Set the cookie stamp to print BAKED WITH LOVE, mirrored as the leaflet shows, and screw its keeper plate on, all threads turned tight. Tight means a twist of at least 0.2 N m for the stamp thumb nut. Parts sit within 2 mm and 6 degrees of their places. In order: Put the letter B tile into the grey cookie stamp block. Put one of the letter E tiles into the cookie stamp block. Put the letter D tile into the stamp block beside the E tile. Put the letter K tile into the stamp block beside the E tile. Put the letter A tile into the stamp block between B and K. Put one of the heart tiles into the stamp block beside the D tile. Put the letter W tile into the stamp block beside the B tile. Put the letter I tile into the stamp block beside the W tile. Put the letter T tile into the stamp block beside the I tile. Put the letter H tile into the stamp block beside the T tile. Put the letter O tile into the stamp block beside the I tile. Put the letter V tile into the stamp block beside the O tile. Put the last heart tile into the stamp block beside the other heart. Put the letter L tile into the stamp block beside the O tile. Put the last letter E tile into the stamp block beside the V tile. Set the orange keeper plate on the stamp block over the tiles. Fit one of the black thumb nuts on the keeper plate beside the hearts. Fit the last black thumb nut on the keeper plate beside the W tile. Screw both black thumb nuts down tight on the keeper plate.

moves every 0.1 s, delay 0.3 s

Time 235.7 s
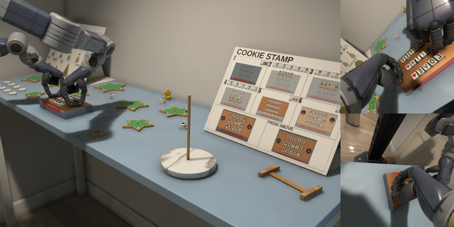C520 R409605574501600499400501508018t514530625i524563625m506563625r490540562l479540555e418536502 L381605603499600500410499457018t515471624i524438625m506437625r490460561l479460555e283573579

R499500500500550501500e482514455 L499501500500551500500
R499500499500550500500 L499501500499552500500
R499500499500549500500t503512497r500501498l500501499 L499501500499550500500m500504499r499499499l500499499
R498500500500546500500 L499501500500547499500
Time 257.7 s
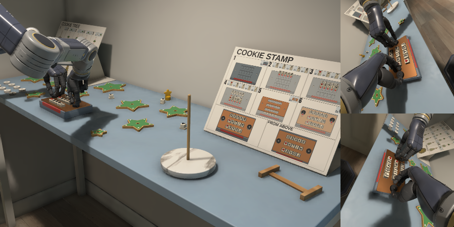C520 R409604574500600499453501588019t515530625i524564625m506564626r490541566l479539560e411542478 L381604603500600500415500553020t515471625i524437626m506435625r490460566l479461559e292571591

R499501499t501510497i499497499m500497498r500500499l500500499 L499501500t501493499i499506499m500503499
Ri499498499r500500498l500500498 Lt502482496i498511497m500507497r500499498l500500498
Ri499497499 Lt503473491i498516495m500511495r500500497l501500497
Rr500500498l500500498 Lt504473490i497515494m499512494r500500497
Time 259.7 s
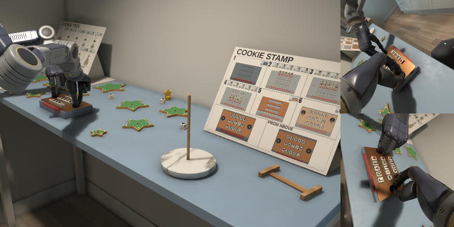C520 R409604575500600501510499599007t510536623i523557624m506560625r490542558l479541553e399551471 L381604603502600500458501591007t522465623i523443625m505443624r490458556l478459551e303564604

Rt509521492i498493498m499489495 L493514500500508502500
Rt510522492i498493498l500500499 L494514500
R502512498498501500500t510523491i498492497m500488494r499501499
Lm500500501r500499500l500500499
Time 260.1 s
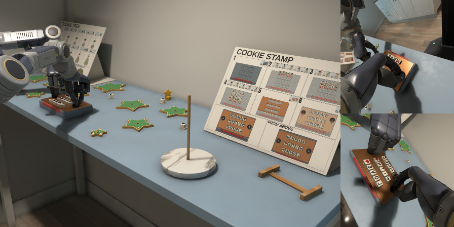C520 R409604575500600501528499596006t507537622i524556623m506560625r490542558l478541552e393556472 L381604603502600500476501597003t524465623i521443625m505451619r490458556l478458551e307561607

hold
R502512498498505500500 L494514500501505502500
R502512498498511500500 L494514500501511502500
R503512497498515500500 L493514500501515503500
R503512497498516501500 L493514500501517503500
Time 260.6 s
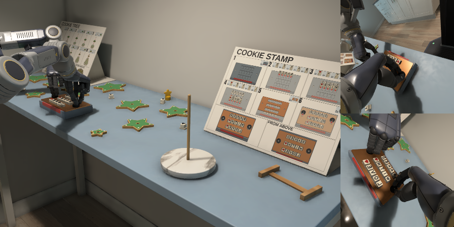C520 R409604575500600501531499595006t507537622i524556623m506560625r489543557l478541552e391557472 L381604603502600500479501598003t524465623i521443625m505452620r490457556l478458551e307561607

R503512497498512501500 L493514501501513502500
R504511496498506500500
hold
hold
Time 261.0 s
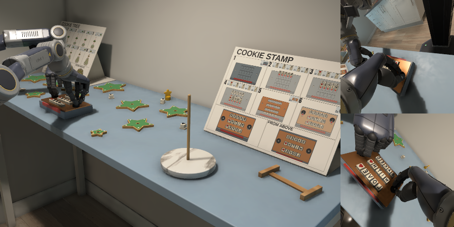C520 R408604575500600501549499587005t504538622i524555623m507561625r489543557l478541552e384563475 L381604603502600499498501600002t525465623i521443625m505452620r490457556l478459551e312558610

R504511497498502500500 L494514501501503502500
R504511496498507500500e493504502 L494514502502508502500
R504511496498513500500e486508505 L494514502502513502500
R504511495498516500500 L494514502502515502500
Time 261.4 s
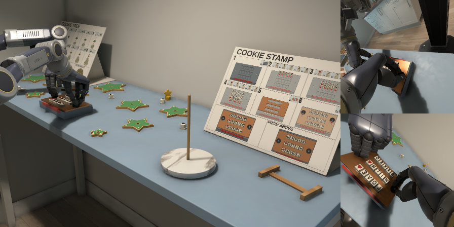C520 R408604575500600502550499587005t504538622i524556623m507561625r489543557l478541552e383563475 L381604603502600499500501600002t524465623i521443625m505452620r490457556l478459551e312558610

R504511495498516501500 L495514502501515501500
R504511495497510501500 L499512501500510500500
Lt499483492i499509496
R504511494498502501500 L502508495
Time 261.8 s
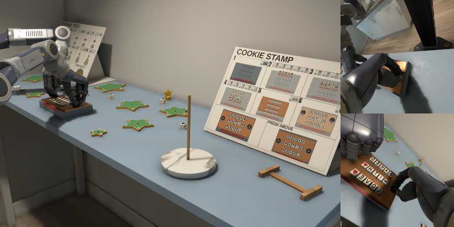C520 R408604575500600502563498577003t503540621i524556623m507561625r489543557l478541552e379566477 L379605604500600500517500599000t519460622i522446624m505452620r490457556l478459551e315556611

hold
R504510494t515519493i498494498r500500499l500500499 Lt500486494i499505498m500498502
R502508496t514511497i498499500m499493497r500499501l500500501 L505506494t499493497i500499499m500493503r500501502l501500501
R500506498t511495502i500508502m499503500r501498504 L508503493t497508502i501488502m501483506r501504504l501501503
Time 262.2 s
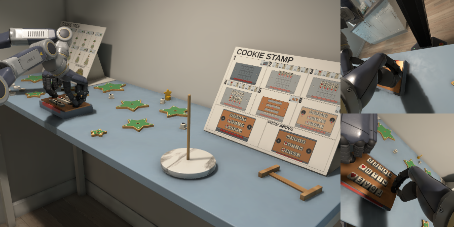C520 R408604575500600501567499574003t502540621i524555623m507561624r489543557l478541552e376567478 L378605605501600500523500597000t518457621i522450623m505453618r490457556l478459551e316554612

R499503498t509484503i501515502m500510501r500499505l501499504 L507500493500500500500t496519504i501482503m501477507r500502508l501502507
R499500498t510482503i501517502m500512501r500499504 L506497493t495522504i501479503m501477507r500501507l500502505
R500497498t512482503i500513501l500499503 L505497493t496518503i501479503m501478506
R500495498t508488501i499504500m499503500r500500502 L501496497t499506500i500490500m501483504r500500502l500500502
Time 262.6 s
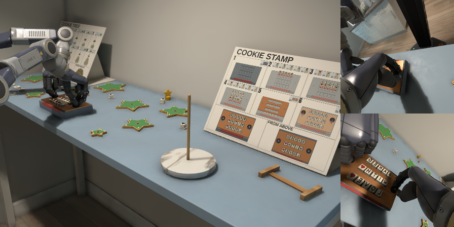C520 R408604575500600500568500573011t506536622i524561624m506564624r490541560l478541553e375567479 L379605605499600500523500597003t518463622i524445623m506444620r490460561l479460554e317554612

R498492499t503498500i499500500r500500502l500500502 L499492499i500499500m500497501
R497489500t499502500m500499500r500500502 L497489500i499503500m500504500r500500501l501500502
R498487500t498503500r500500502l501500502 L498488500t500499500i500504500m500506499
R499486498i500499500r500500502 L497486500i500502500
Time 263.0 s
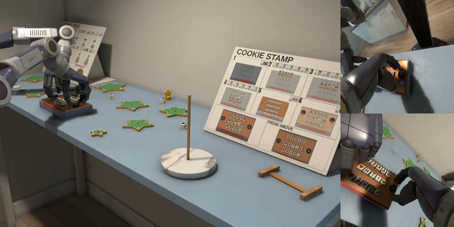C520 R409602574499600500569501573039t517519624i524572625m506572625r490541563l478540557e376568480 L381602603500600500523500597040t515478624i524425625m507423626r490460565l478461558e318554611

R501483489 L489482502l500500501
R504479478r500499501l500499501 L479478505e484503509
R506474465 L465475509e471502518
R507472455 L455472511e461498527
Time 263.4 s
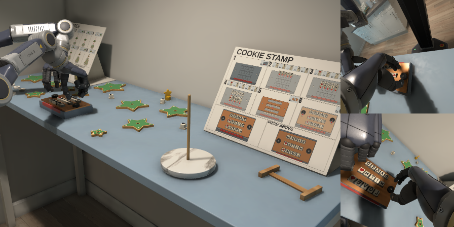C520 R409596573499600500568501573035t515522624i523571625m506571625r490541565l479540559e377567479 L379596604500600500523500597034t515478624i524429625m507428625r490460566l479461559e316554612

R508472451 L451472512e456491533
R507474452 L452474511e456485533
R506478461e500479465 L461479509e464485525
R505484472e508475469 L472485507e474487517
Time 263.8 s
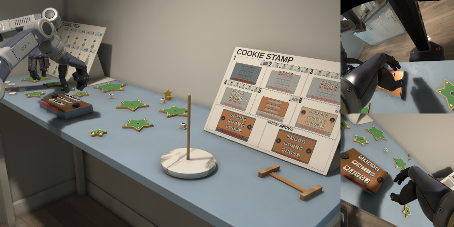C520 R412584555500600500569500573035t515522624i523571625m506571625r490540566l478539559e376561465 L362584608501600501523499597034t515478624i524429625m507428625r490460566l479461560e300554623

R503492485e509482481 L485492504e487492510
L495497501
hold
hold
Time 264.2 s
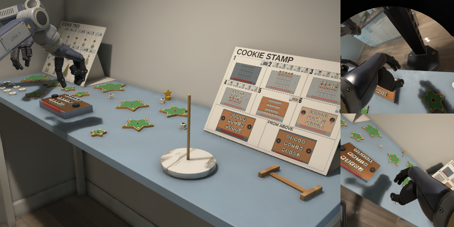C520 R414577542499600500568501573035t515522624i523571625m506571625r490540566l478539559e377552452 L349577611501600500523500597034t515478624i524429625m507428625r490460566l479461560e287549631

hold
hold
hold
hold
hold
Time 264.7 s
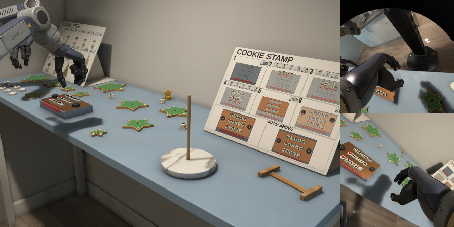C520 R414577543499600500568501573035t515522624i523571625m506571625r490540566l478539559e378552452 L349577611500600500523500597034t515478624i524429625m507428625r490460566l479461560e287549631

hold
hold
hold
hold
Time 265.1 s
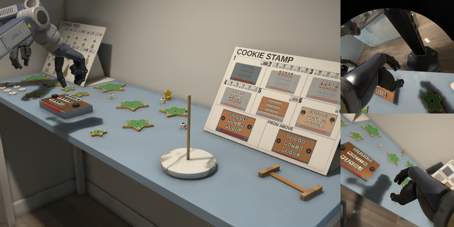C520 R414577543499600500568501573035t515522624i523571625m506571625r490540566l478539559e378552452 L349577611500600500523500597034t515478624i524429625m507428625r490460566l479461560e288549631

hold
hold
hold
hold
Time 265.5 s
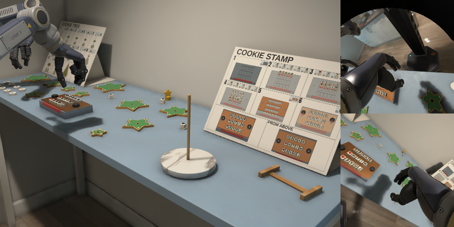C520 R414577543499600500568501573035t515522624i523571625m506571625r490540566l478539559e378552452 L349577611500600500523500597034t515478624i524429625m507428625r490460566l479461560e288549631

done
